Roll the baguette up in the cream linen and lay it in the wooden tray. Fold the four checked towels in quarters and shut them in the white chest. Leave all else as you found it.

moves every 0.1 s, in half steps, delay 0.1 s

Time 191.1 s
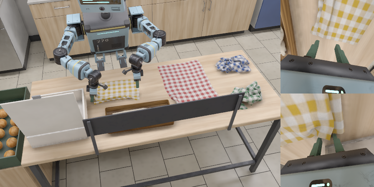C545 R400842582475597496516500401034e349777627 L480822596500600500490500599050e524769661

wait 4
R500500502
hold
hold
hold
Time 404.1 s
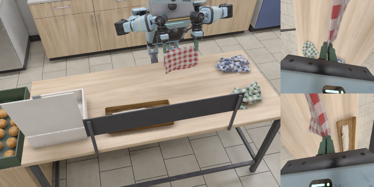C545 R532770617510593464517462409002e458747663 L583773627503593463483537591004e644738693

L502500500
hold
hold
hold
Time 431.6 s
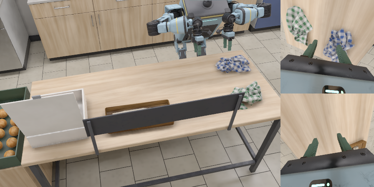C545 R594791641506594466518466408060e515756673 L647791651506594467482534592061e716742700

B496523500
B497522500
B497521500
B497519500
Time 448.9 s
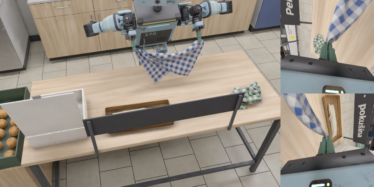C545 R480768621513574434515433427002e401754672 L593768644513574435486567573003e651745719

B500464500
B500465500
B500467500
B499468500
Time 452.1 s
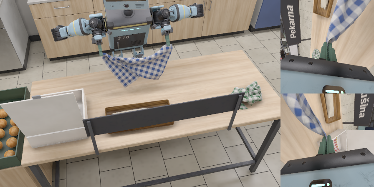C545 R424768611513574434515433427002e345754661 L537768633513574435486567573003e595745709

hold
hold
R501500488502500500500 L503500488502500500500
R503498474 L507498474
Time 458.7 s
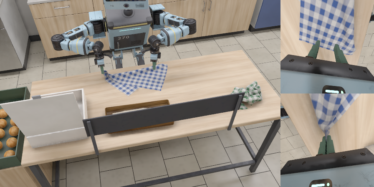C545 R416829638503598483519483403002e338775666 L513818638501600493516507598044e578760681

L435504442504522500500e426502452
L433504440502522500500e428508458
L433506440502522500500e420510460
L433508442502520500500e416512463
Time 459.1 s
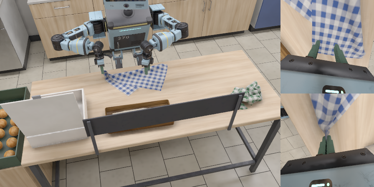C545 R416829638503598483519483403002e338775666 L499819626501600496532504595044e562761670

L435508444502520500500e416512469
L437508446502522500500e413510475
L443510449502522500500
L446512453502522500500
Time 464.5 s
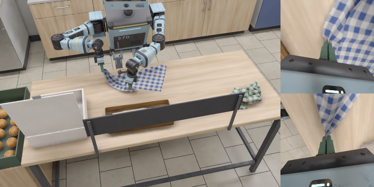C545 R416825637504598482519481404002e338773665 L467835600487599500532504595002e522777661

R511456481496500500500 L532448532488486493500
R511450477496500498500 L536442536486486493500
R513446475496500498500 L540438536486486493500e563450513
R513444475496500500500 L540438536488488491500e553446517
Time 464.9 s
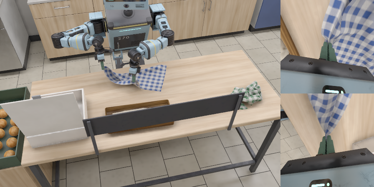C545 R419813632505597478518478404002e341769663 L475821607494599487520514597002e539769662

R514442473494500500500 L540436534488488491500
R515440473494500500500 L540438530488486493500
R516440471496500500500 L541434522486486493500
R516442471496500500500 L539436516486486493500
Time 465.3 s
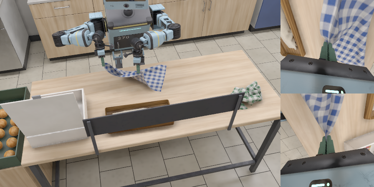C545 R422800626505597474518474405002e345764659 L484807614501597477512523597002e550759666

R516440471492500498500 L536436508488488495500
R517438473488500497500 L532438504488490499500
R520438471488500499500e523468491 L532436502488490501500e527466521
R522434469488500497500 L532434500488490501500e525462525
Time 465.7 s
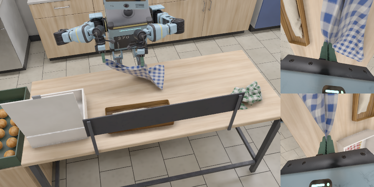C545 R426787620506595468518468407002e350759656 L492793615505595468504532595002e556751670

R522432469488500497500 L534432498488492501500
R522430469488500497500 L534432498488492501500
R524430467488500497500 L532432496488490501500
R526428465486500497500 L532430494488490501500
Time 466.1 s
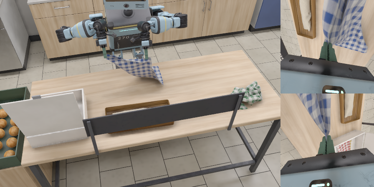C545 R431772613508592461517460410002e356752654 L499778615507591460497540591002e561744675

R524428465486500499500e532464494 L530430494488492501500
R522430465488500497500e534462496 L529432492486492501500
R522430463488500497500 L529434492486490501500
R522434461486500497500 L527438489488490501500e505472520
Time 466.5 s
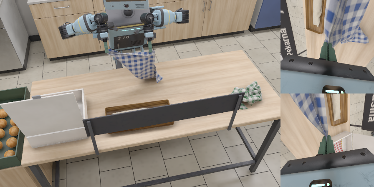C545 R436757605509588453517452414002e363744652 L506763613508587452491549587002e564738680

R520436459486500497500 L525438487488490501500
R516438459486500497500 L521440487488492501500
R514438455486500497500 L519440479488496499500
R515438451488500497500 L520440467488498499500
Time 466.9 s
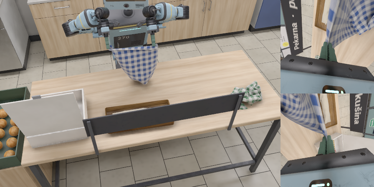C545 R441743596511583445516444419002e371738651 L511750610511583445485556581002e564733683

R517436445488502497500 L522438455486498497500
R517436439486502499500e550468503 L525436445486500497500
R515436437484500499500e552468505 L525438437488500497500
R513440439486500497500e554474503 L526442435488500497500
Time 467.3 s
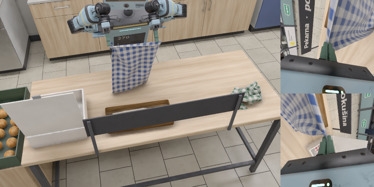C545 R445729584512578439515437424002e382732650 L516736600511578438485563576002e560729683

R511446443486502497500 L523448437486498495500
R511452451486502497500 L521454445486498495500
R508466462486502499500 L518468459486500495500
R503476476486502499500 L514478471488500497500
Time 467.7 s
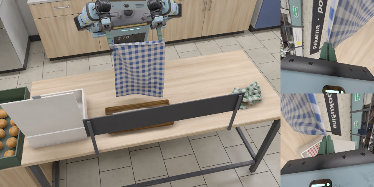C545 R448718573514572432514431429002e393727651 L520725588513572431486570570002e551727680

R499488488 L507490484492498498500
hold
R496500498
hold
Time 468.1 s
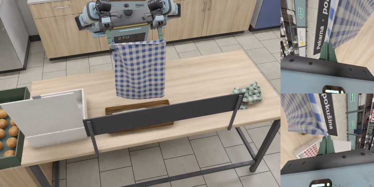C545 R448716571514569429513427433002e396726651 L520723585514568428487573567002e549727680

hold
hold
hold
hold
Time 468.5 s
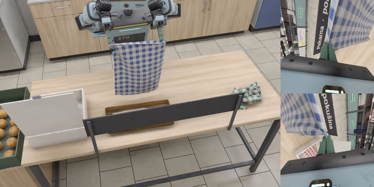C545 R449716571514569429514427433002e396726651 L520723585514568428487573567002e549727680

hold
hold
hold
hold
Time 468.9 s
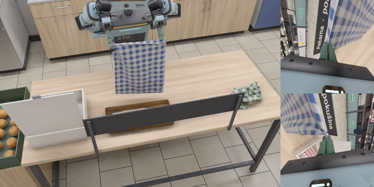C545 R449716571514569429514427433002e396726651 L520723585514568428487573567002e549727680

hold
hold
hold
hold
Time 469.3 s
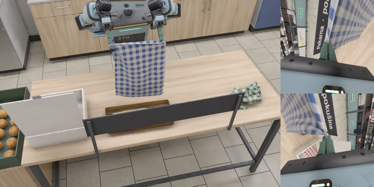C545 R449716571514569429514427433002e396726651 L520723585514568428487573567002e549727680

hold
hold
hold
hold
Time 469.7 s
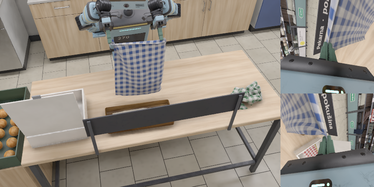C545 R449716571514569429514427433002e396726651 L520723585514568428487573567002e549727680

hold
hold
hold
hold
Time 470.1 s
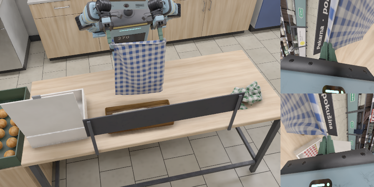C545 R449716571514569429514427433002e396726651 L520723585514568428487573567002e549727680

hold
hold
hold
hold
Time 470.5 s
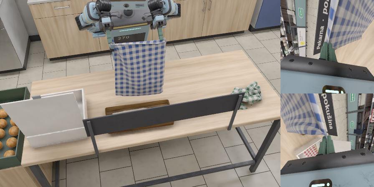C545 R449716571514569429514427433002e396726651 L520723585514568428487573567002e549727680

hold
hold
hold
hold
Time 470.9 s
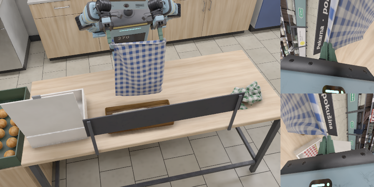C545 R449716571514569429514427433002e396726651 L520723585514568428487573567002e549727680

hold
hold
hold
R496502492 L504504492
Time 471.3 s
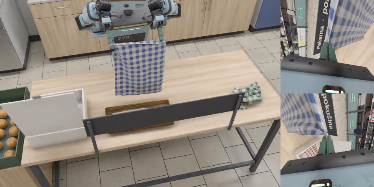C545 R449716571514569429514427433002e396726651 L520723585514568428487573567002e549727680

R499504484 L505504482
R501506474 L505508474
R504508468 L506510468
R504508472 L506510472
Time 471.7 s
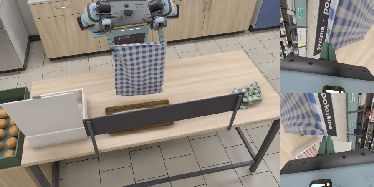C545 R449717567514569429514427433002e399727651 L521724581514568428487573567002e546727679

R501510482 L503510482
R498510498 L500510498500500500500
R495510512502500500500 L497510512502500500500e516496507
R493510526 L497512526504500500500
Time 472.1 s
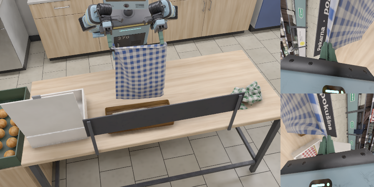C545 R450719564514569429514427433002e402728650 L521725578514568428487573567002e543728677

R490512536504500500500 L494512536
R490514542 L492514540504500500500
R492516542504500500500e456502504 L494516542
R490518540506502500500 L494518540506498500500
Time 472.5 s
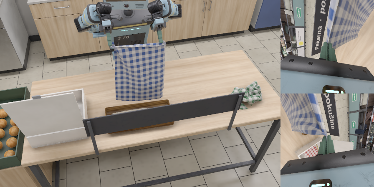C545 R448721572514570430514429431002e394729650 L520728586513570430487572569002e550728680

R490520538508502502500 L494518538508498502500
R490522536510500503500 L494522536510500503500
R492524536510500503500 L494524536510500501500
R492526538510500503500 L492526538510500501500
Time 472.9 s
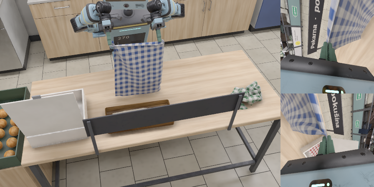C545 R447725580513574434514433428002e387730650 L518732594513574433486568572002e556728682

R490528538508500500500 L492526540508500500500
R490530540508500500500 L494530540508500502500e522500509
R490532542510500503500 L494532540510500503500
R492534542512500503500 L494534542510500501500
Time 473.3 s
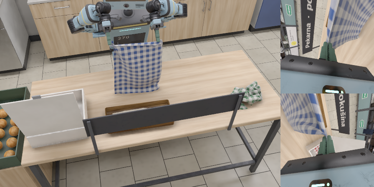C545 R445730588513577438515437424002e381732650 L517737602512577438485563576002e561729684

R490540544512502503500 L492538542510500501500
R490546545512502503500e470512504 L492542544512498503500
R490548545512500503500 L492546546512498503500
R489550547512500503500 L491550548512500501500
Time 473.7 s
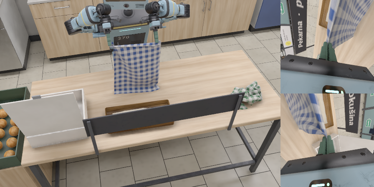C545 R444737596511581443516442420002e376734651 L515744610511581443484558580002e566731685

R489554549512500503500 L491552548512500501500
R489556549512500503500 L490554545512500503500e522512507
R489558549512500503500 L489556547510500503500
R489560549512500503500 L491556548510500501500
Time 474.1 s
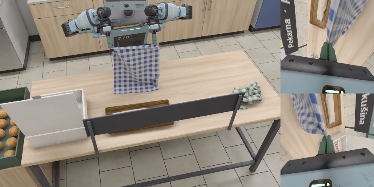C545 R441749607510586450517449416002e370739651 L513757621510586450483551584002e571734686

R489560549512502503500 L491556548512500501500
R489556547512502503500 L492554546512500503500
R489556547512500503500e478514507 L492554546512500503500
R489552547514500503500 L492550546514500503500
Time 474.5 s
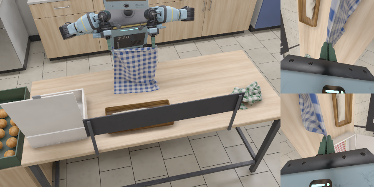C545 R439762617509590457517456412002e365744651 L511769631508590456483544588002e575738687

R489552547516500503500 L492548546514500503500
R489552547516500505500 L492548544516500503500e508512500
R491554548516500505500 L490550544516500503500e506512498
R491552548516500503500 L492550546516500503500e504516496
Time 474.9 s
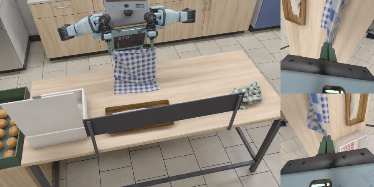C545 R437773628506594466518466408002e361747652 L509780641506594466482534592002e577742687

R490552545518500503500 L492548546516500503500e506518496
R490552545518500503500 L492550544516500503500e508520496
R492550546516500503500 L492548542516500503500
R492552546516500503500 L492548544516500503500
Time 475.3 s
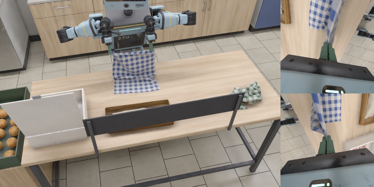C545 R435784638505597478518477404002e358751652 L507790651504597477481524595002e579746686

R492552544516500505500 L492546542516500503500
R492550542516500505500 L492546540516500503500
R492550540516500503500 L492548538516500503500
R492552542514500503500 L492550538516500503500
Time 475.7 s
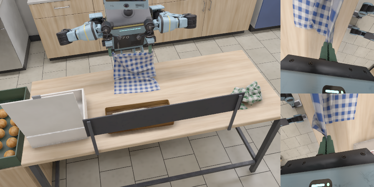C545 R433795647502599489519489402002e356756652 L505801660502599488481512597002e580751685

R492554542514500503500 L492550538514500503500
R492558542514500503500e492522502 L492554540514500503500e504524494
R492562544514500503500 L492558542514500503500e502526494
R492564544514500503500 L492558542512500503500e504530494
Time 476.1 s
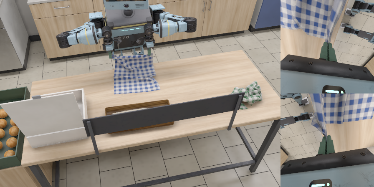C545 R432808656500600499519499402002e355761652 L504812668500600499481501598002e580757683

R492562542514500503500 L492558540512500503500
R492558540514500503500 L494552536514500503500
R492554536512500503500 L494550534514500503500
R492548532512500503500 L494544532514500503500
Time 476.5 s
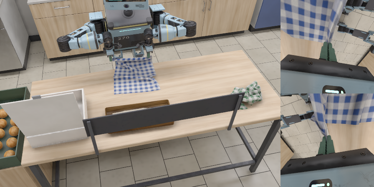C545 R430821665498600509519509402002e354769651 L502825677498600508481491598002e580764682

R495538526514500503500 L495536526512500503500
R497528520514500503500 L495526518512500503500
R497518514512500503500 L497516512512500503500
R498506508508500500500 L500506506508500500500
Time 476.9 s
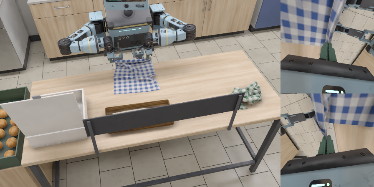C545 R429829670496598518519519404002e353775651 L501832682496598518481482596002e580771681

L500502504504500500500
R500500500 L500500502
hold
R500500498 L502498498
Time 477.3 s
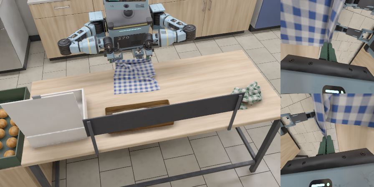C545 R429829671496598521519521404002e353775651 L501832683496598520481479596002e580772681

R500492492496500500500e502488500 L502494492498500500500
R503484482494500500500e500482500 L505488484494500498500
R506474470494500500500e504480498 L508478472492500498500
R506466460494500500500 L510472462494500498500
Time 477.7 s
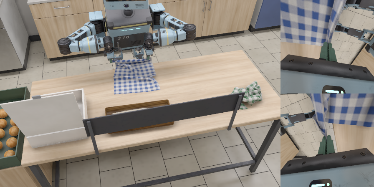C545 R429827668497598518519518403002e353774651 L501830680497598517481482597002e581771681

R509456452494500500500 L510464455494500500500
R511448447492500498500 L513458451492500500500e500470506
R509448446492498498500 L513458453494500498500e500468504
R509448448492498500500 L513456453492500498500
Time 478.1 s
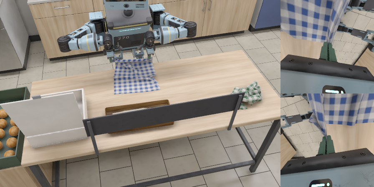C545 R431817658498599513519513403002e354769651 L504822670497599512481487597002e581766682

R509450452490500499500 L510456456490500497500
R508450454486500497500 L510454458486500497500
R508446454484500497500 L508452458484500495500
R506444454484500497500 L508448458484500495500
